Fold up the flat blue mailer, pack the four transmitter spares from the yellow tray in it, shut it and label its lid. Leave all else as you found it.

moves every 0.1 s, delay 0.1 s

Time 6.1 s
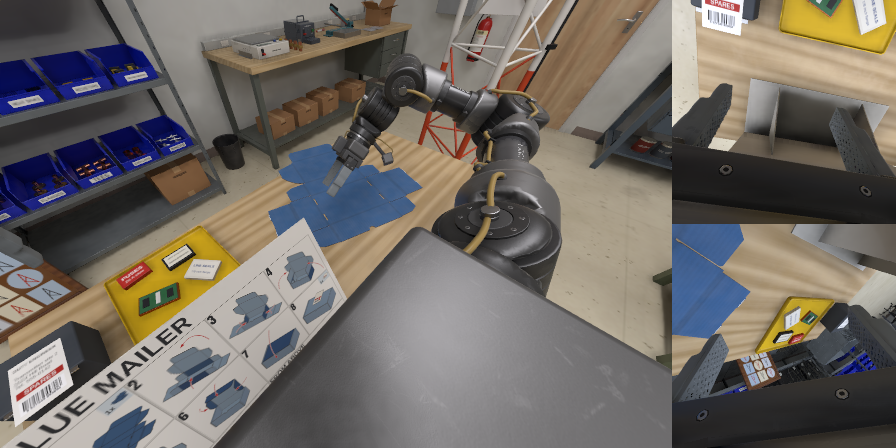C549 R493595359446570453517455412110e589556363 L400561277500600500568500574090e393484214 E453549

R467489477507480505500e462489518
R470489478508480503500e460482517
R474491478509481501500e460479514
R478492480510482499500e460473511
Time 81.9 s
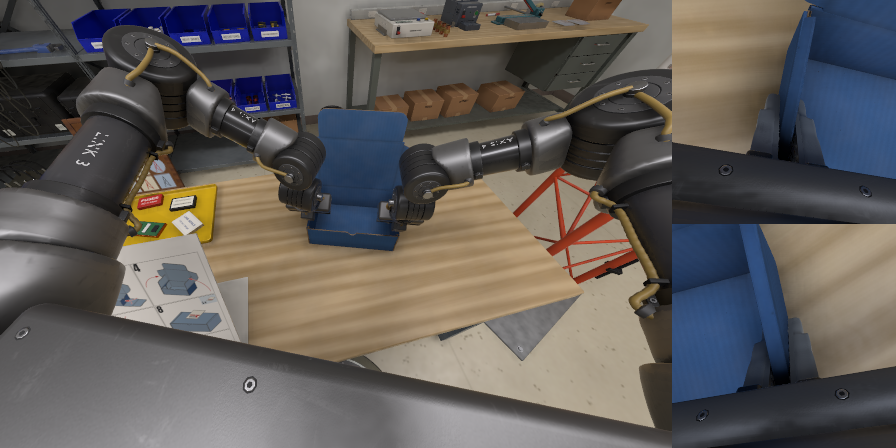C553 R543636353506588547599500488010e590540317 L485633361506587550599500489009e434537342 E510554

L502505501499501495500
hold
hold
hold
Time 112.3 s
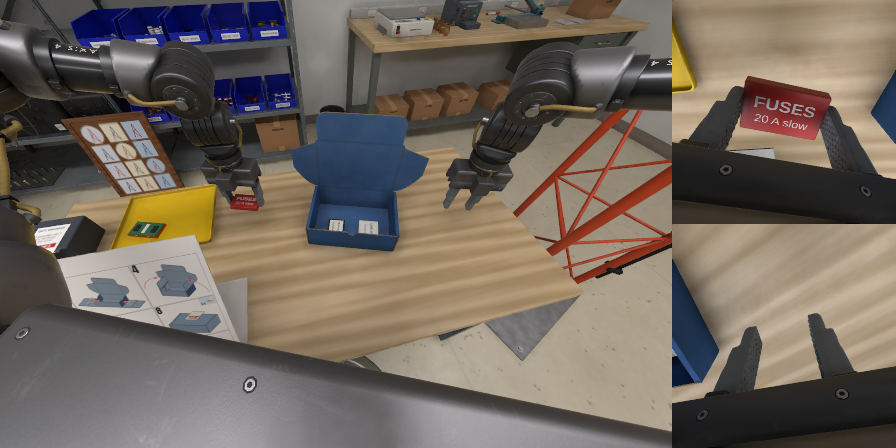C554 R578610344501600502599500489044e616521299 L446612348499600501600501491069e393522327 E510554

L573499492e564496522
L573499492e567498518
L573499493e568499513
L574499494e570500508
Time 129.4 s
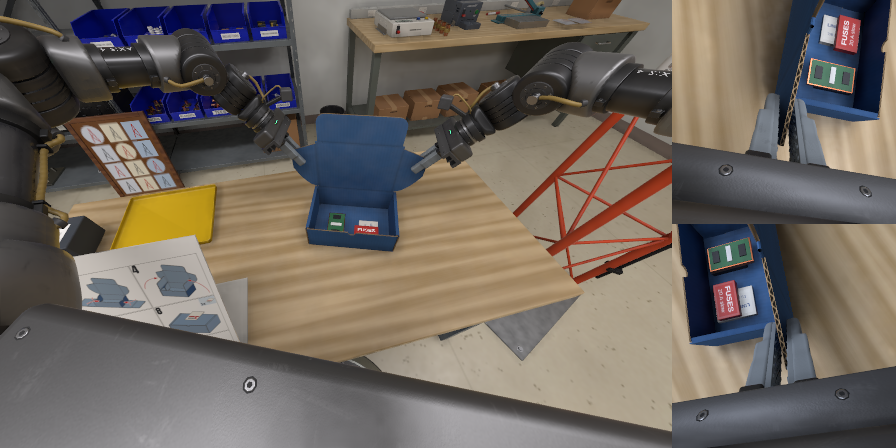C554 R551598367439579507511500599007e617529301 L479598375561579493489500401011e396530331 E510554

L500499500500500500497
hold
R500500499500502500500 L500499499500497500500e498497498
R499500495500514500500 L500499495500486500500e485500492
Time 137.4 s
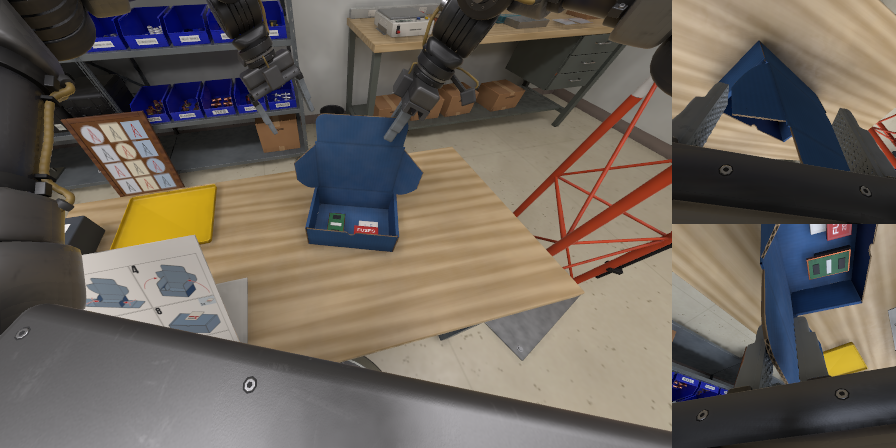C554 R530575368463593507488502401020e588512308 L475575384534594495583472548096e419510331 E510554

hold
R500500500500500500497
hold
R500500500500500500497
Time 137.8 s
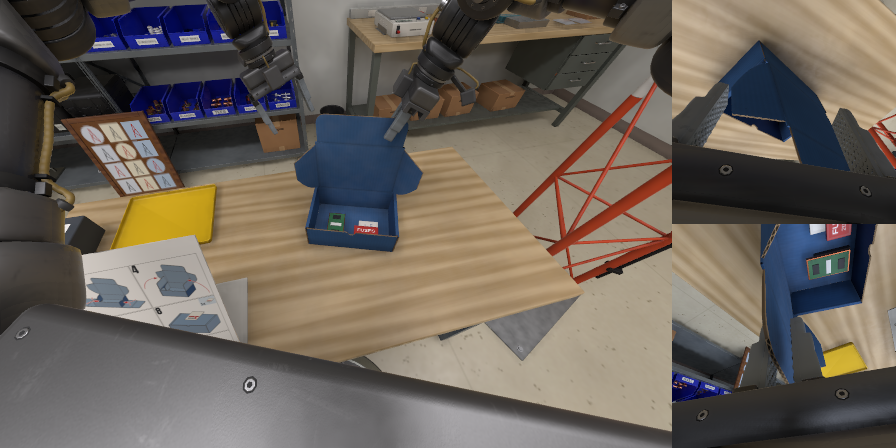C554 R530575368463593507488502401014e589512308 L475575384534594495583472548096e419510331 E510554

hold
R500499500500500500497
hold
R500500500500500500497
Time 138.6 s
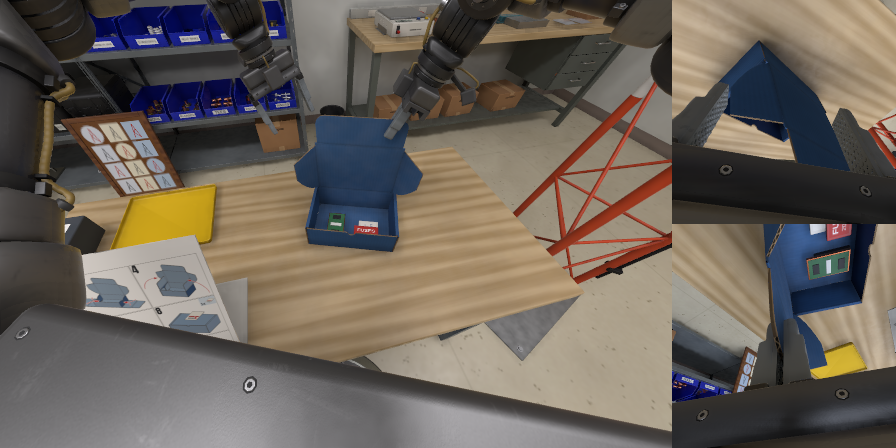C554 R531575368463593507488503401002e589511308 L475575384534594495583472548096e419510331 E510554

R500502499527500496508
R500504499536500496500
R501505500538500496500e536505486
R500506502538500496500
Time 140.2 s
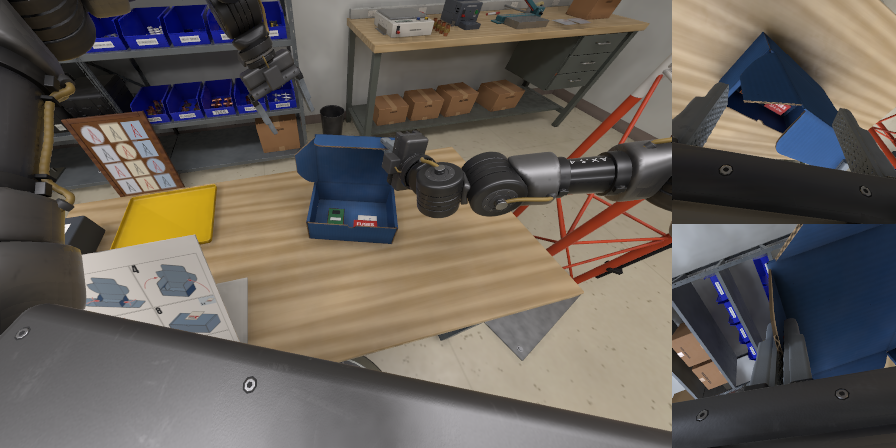C554 R530581371473518594498598480003e617547304 L475575384534594496583472548096e419510331 E510554

R503507505509501499500e486531508
R503507504510501499500e485537507
R502510508517501498500e483559502
R503513511524501497500e483577494
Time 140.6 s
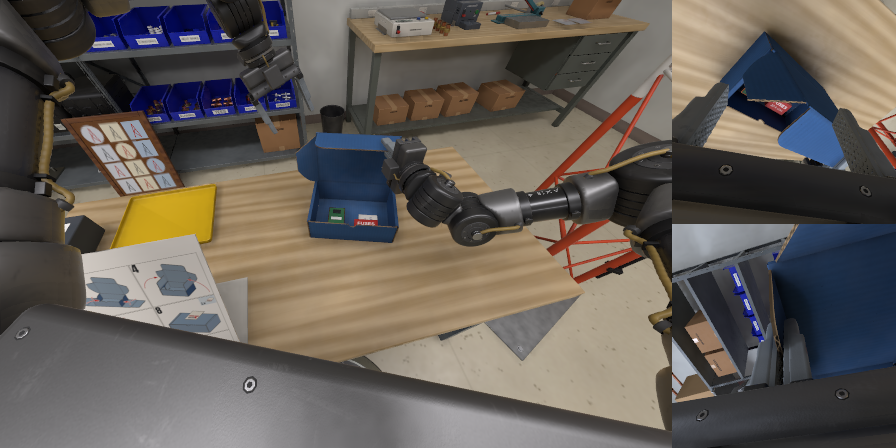C554 R531582372473506596499600494003e613558307 L475575384534594496583472548096e419510331 E510554

R503513510523501497500e487567490
R503509505512502498516e494536492
R502503497495502500500e506511493
R501497487480501502523
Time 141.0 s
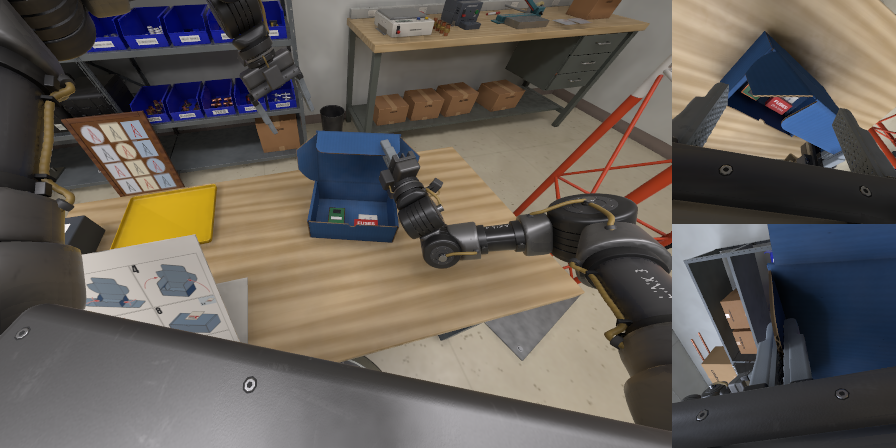C554 R531585375473480594502598521003e608580305 L475575384534594496583472548096e419510331 E510554

R501492483477500502500
R501491486483500502500
R501495491489501501500
R500497494492500501500
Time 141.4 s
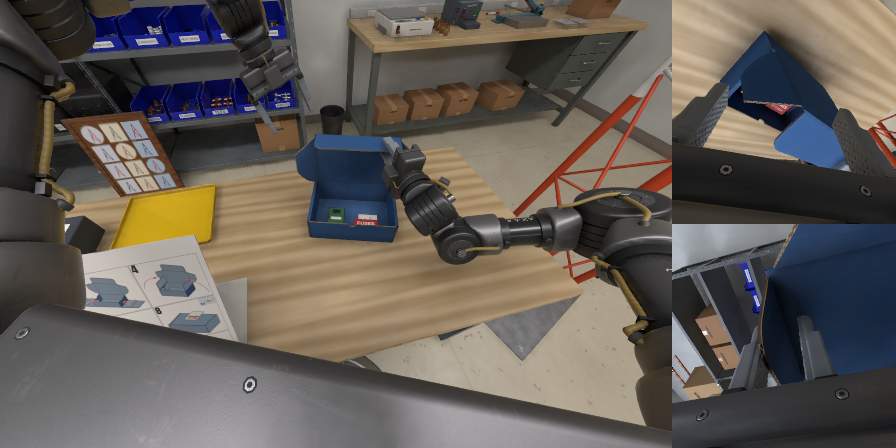C554 R531583370474502596499600498026e614573304 L475575384534594496583472547096e419510331 E510554

R500497494493500500500
R499497493493499501500
R499496492493499501500e512468498
R498496493493499501500e511464496
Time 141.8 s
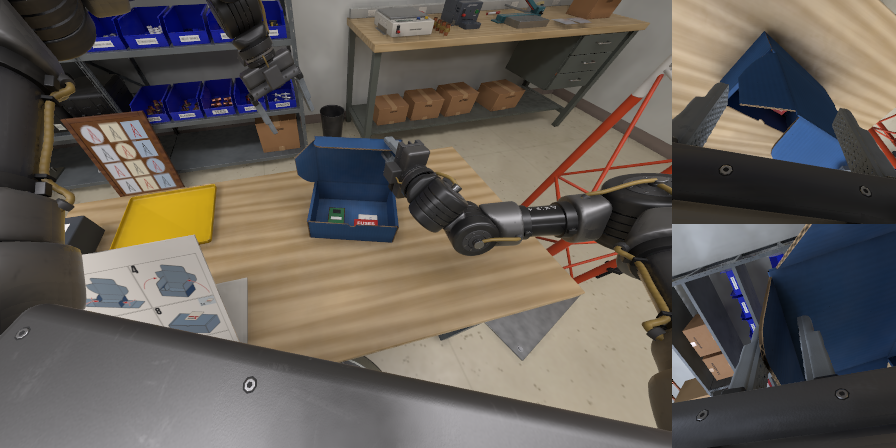C554 R531582368474511596498599488026e617566303 L475575384534594495583472548096e419510331 E510554

R498497492493499500500e510465498
R502498493493500500500e506468497 Le500500500
R504500495496501500500e500466501
Re495464503
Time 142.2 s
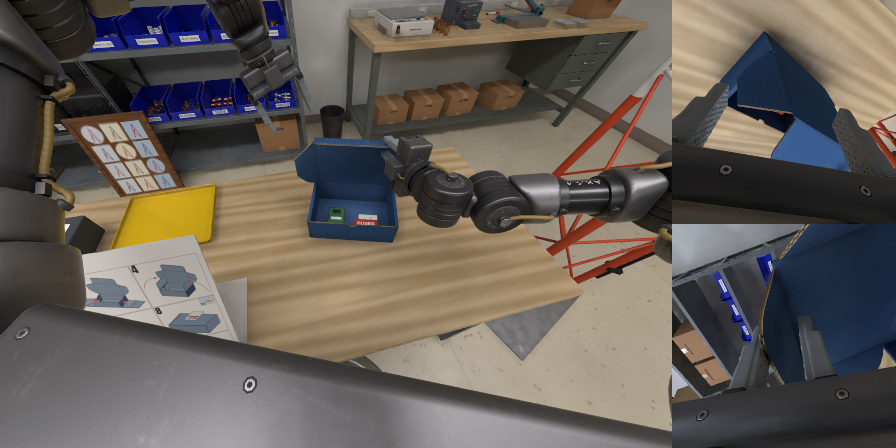C554 R530580365473519594497598480026e621553302 L475575384534594495583472548096e419510331 E510554

Re489462505
R501502501499500500500e486461504
Re484460504
R499501499499500500505e482462504
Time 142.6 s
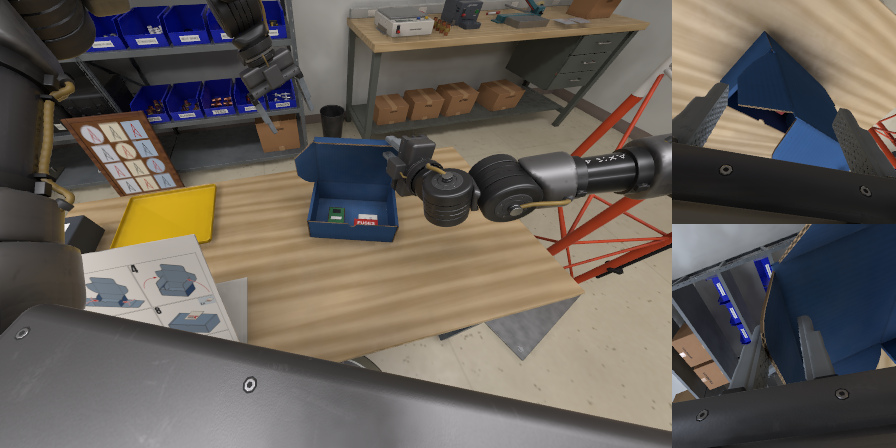C554 R531580365474520594497598478026e617539303 L475575384534594496583472548096e419510331 E510554

R496500494496498500500e483465501
R499497491493499501500e486467498
R504493490491500501500e487467496
R506492490491501501500e485466496
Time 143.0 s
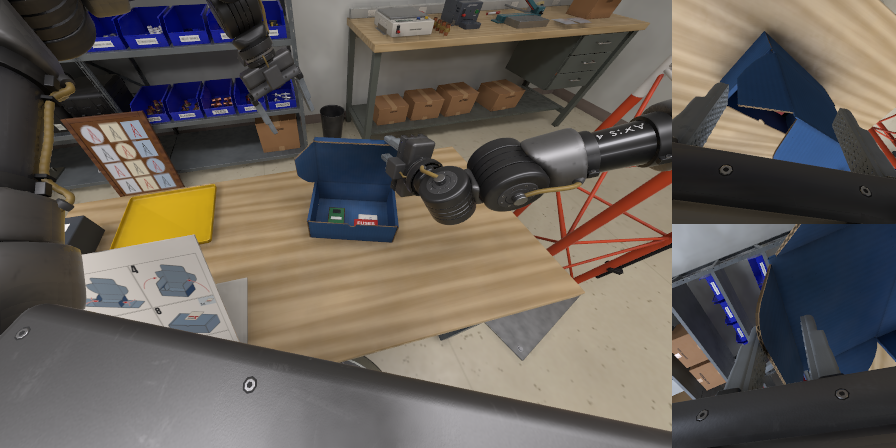C554 R530579363472524593497597474031e611526304 L475575384534594495583472548096e419510331 E510554

R506493490491501500500e484467495
R504494491491501500500e488471494
R504493489491501501505e491474492
R507485481489501501500
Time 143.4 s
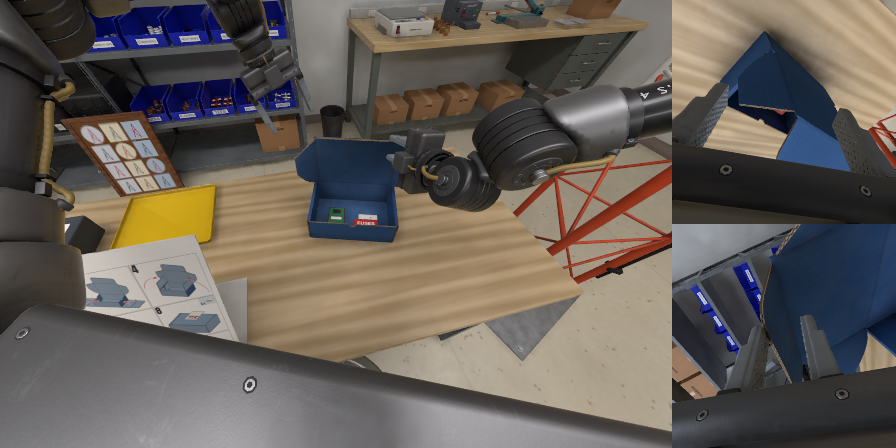C554 R532577359472534590496593464031e607514302 L475575384534594495583472548096e419510331 E510554

R510479471487501501500
R509480474490501501500
hold
R500499497498500500500
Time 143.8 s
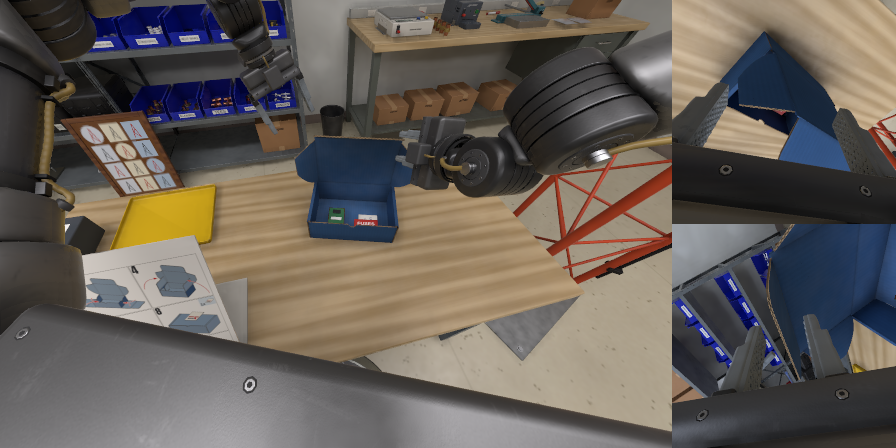C554 R535570351473546585494587451036e606500294 L475575384534594495583472548096e419510331 E510554

hold
hold
hold
hold
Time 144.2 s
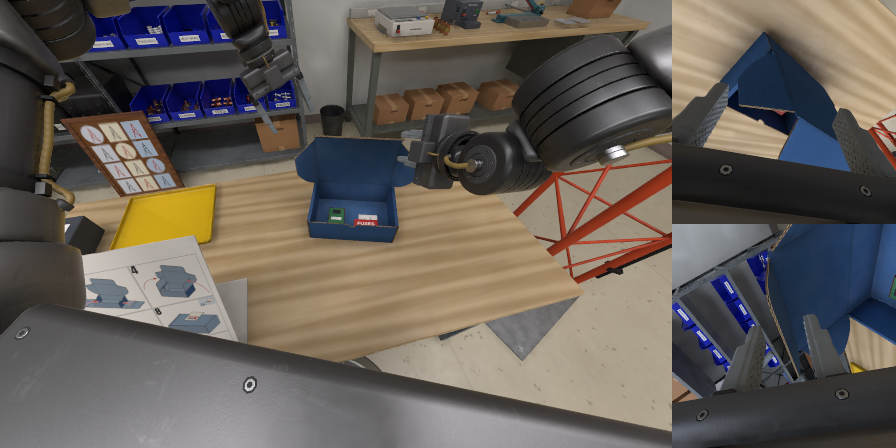C554 R535570350473547584494586449036e606499292 L475575384534594495583472548096e419510331 E510554

hold
hold
R500500502 L500501501
hold
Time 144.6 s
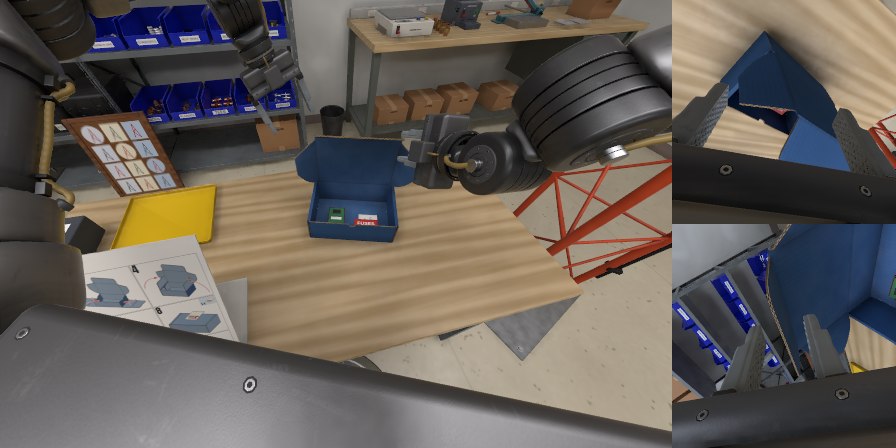C554 R535570350473547584494586450036e606499293 L475575384534594496583472548096e419510331 E510554

hold
hold
R520501499492493496505 L504502504500498501500
R539502499485486492513 L507505507500497501500
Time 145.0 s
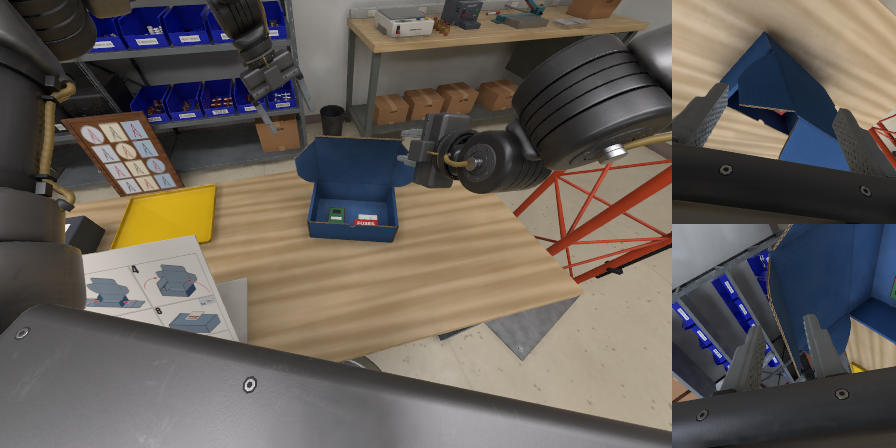C554 R535570350473547584494586450036e606499293 L475575384534594496583472548096e419510331 E510554

R551502500481480489500 L511508508500497501500
R546503501480477488512e544515466 L514509506501498501500
R526503510479475487500e511502489 L508511503
R508504522479475487514e483493513 L503513501
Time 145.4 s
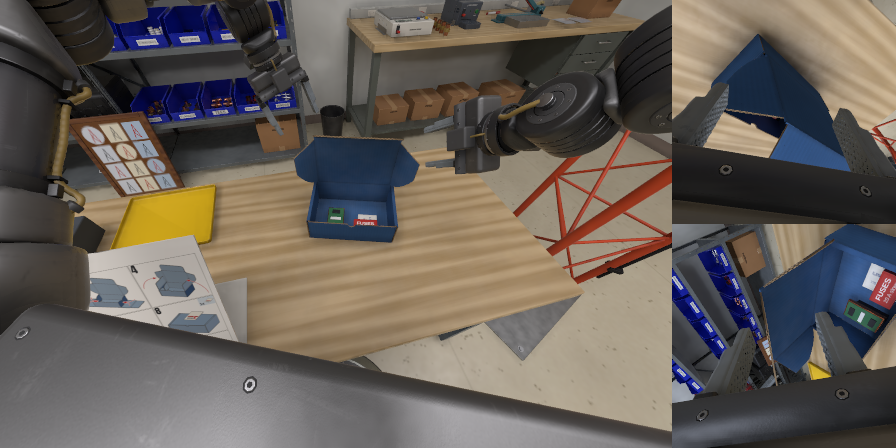C554 R550571351464568564517573433061e628508280 L477578387533594497582473550096e422512333 E510554

R499506535480476487500 L502514499
R501508544481477488514 L505514499
R503509547483478490500 L507513496
R501510546484480493507e421499547 L505512494
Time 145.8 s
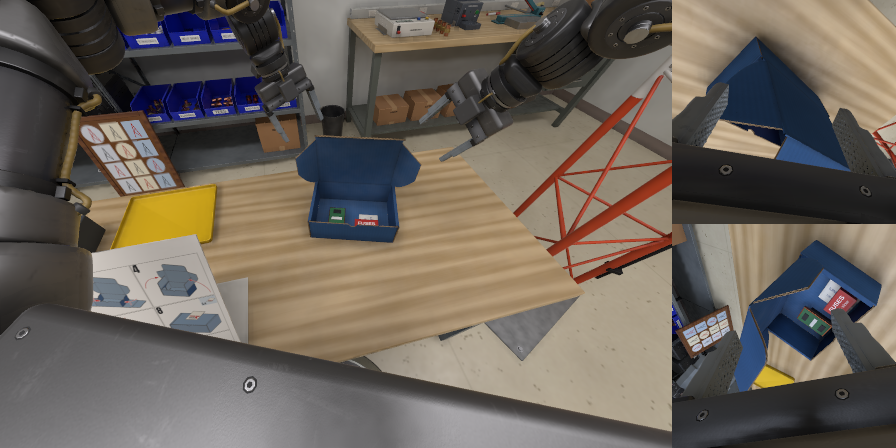C554 R554573362462587531550548428089e618505289 L481583386533594497582472551096e423515334 E510554

R497516541487483494500 L502512492
R492523533490487495500 L500512492
R487534513495492497500 L500511491
R486541494 L502510491
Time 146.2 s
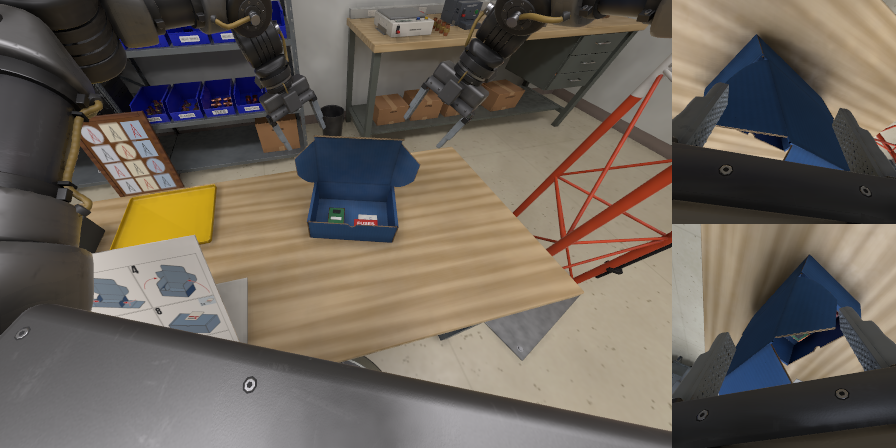C554 R553579378465593505570530435096e589508306 L482587384533594498582472551096e421517335 E510554

R491531487 L503506493
R497514491 L503502495
hold
hold
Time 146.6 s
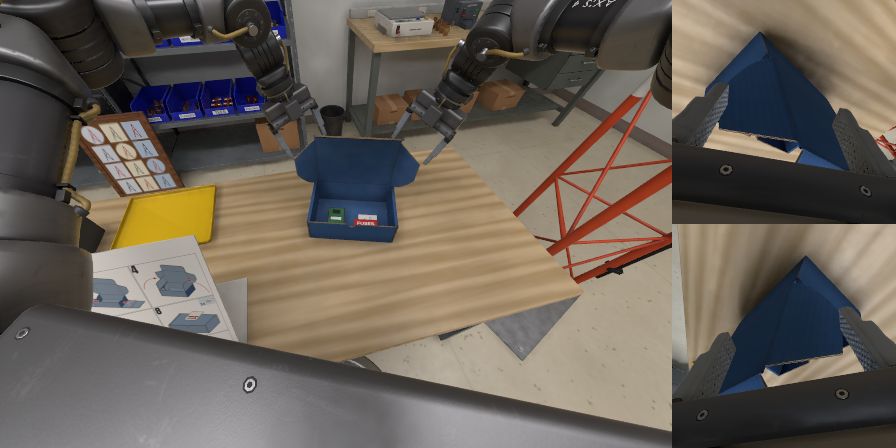C554 R549591376465594503572529437096e588514309 L482590382533594498582472551096e417519335 E510554

hold
hold
hold
R502500499
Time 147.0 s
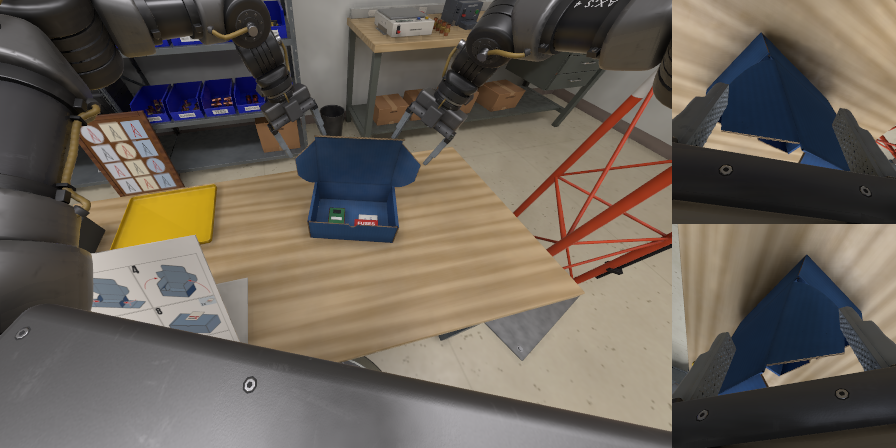C554 R549591376466594503572528437096e589514308 L482590381533594497582472551096e418519335 E510554

hold
hold
hold
hold
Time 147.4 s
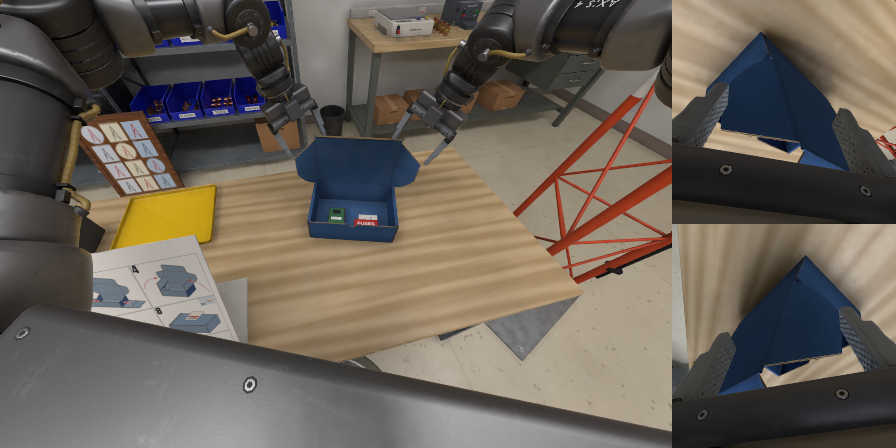C554 R549591375466594503572528437096e590514308 L482590382533594497582472551096e418519335 E510554

R494500494 L503500493500500499500
R487500489499501500500 L507501486499500499500
R483500487499503500500 L510501483499498499500
R484500489498505500496 L512501485498495500495
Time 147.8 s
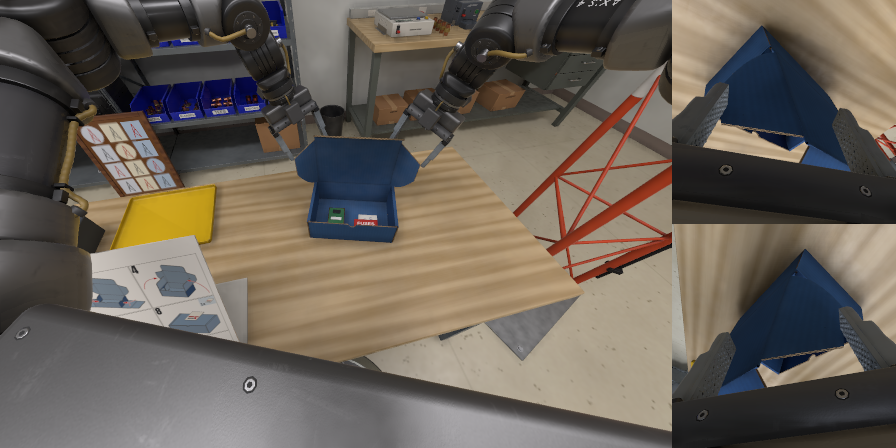C554 R546591373466594503572528436096e590513308 L483591378534594497581472551096e416520335 E510554

R485502491497508500500 L513502488497491500500
R485504492495511500484 L515504490495489500484
R484506493495513500500 L515506491495488500500e506503502
R485507493495512500495 L514507491495488500496
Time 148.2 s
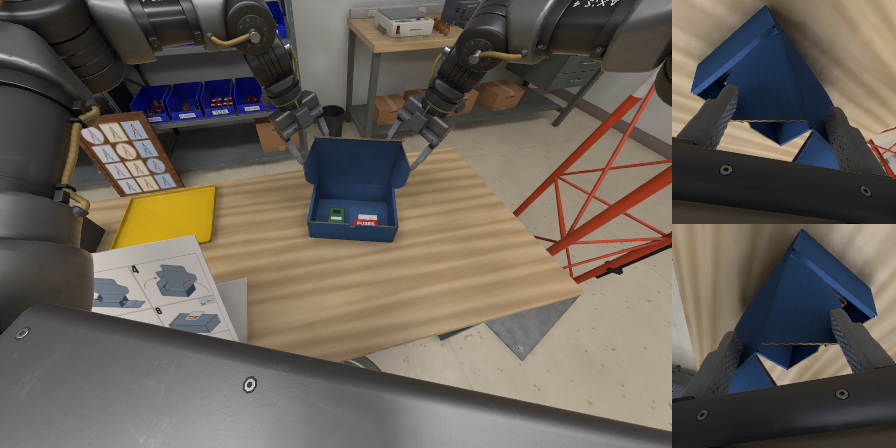C554 R540592370466594503564525427080e590514308 L488592374534594497575475561080e416521335 E510554

R489510489497508501500 L509509487497492500500
R494513484 L504513483499496500500
R497516482 L500516482
R498517481e514504497 L499517482
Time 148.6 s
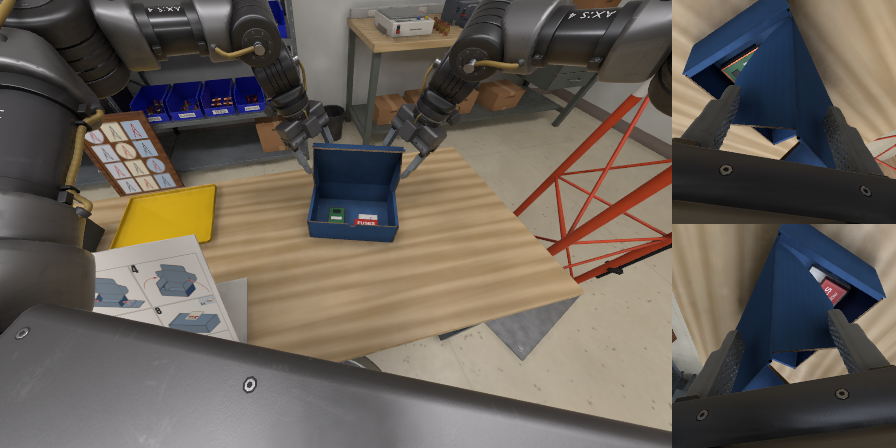C554 R537595365466594502556523420077e592516309 L491595369534594497569477569076e417523336 E510554

R498518483500500500500 L499518483
R499519484 L499520483
R499520485500500500497 L499521485
R499522487500500500496 L499522486
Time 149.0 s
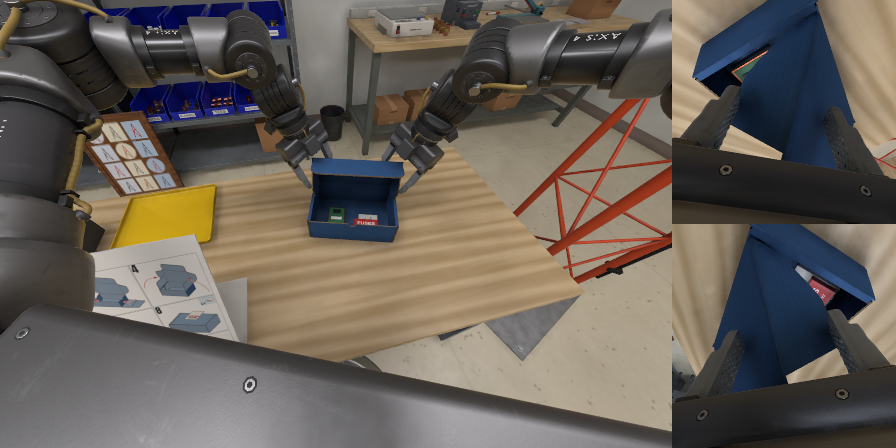C554 R536602359466594503556523421077e597518308 L491602363535594498568476569077e413527336 E510554

R499522489 L499523489
R501523490499500500503 L499522490
R501516493 L499516494
hold
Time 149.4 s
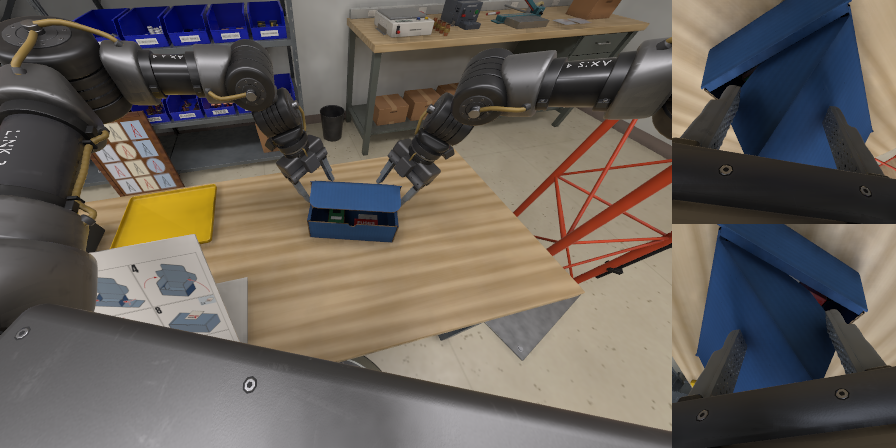C554 R536610355465594503556524421074e601523308 L490610358535594498569476569077e410532337 E510554

hold
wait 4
R499500500
R498500501
hold
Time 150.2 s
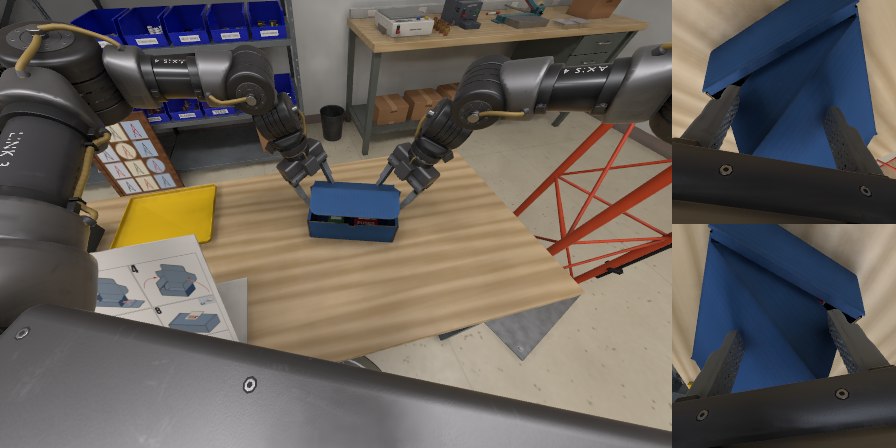C554 R536611354466594503556523421077e601524308 L490611358535594497569477569076e410533337 E510554

hold
hold
hold
R507483504 L498503498499500500512
R513465506500501499508 L496505496499500500526
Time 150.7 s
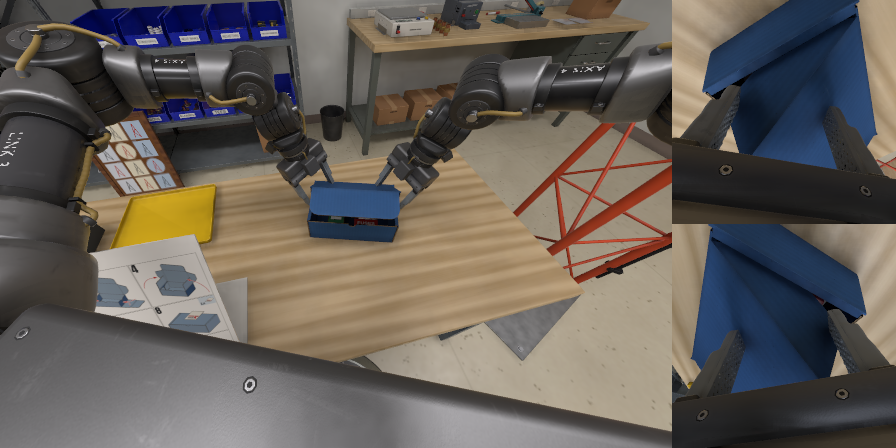C554 R536611354466594502556523421077e600524309 L490611358535594497569477569076e410533337 E510554

R510450503498505496500 L494506494
R500450496496510493520 L493505493500500501500
R487462491493517489500e468467497 L495503496
R480477489491523487507e457475503
